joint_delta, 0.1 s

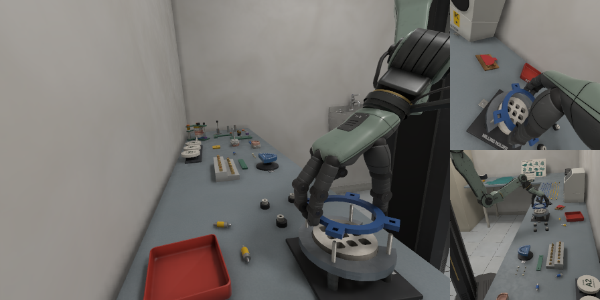R joints -25 12 97 -27 -83 46, 612 164 117, 0 0 -100, 92 -40 0, 103, tips 20 -4 149, 31 118 150, 8 118 150, -13 52 67. Torso joints 748. Camera 929 355 317, -44 -86 -25, -88 48 -8

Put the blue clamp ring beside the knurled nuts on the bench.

R500501505500495497485t501530501i499485502m500485500r500500500
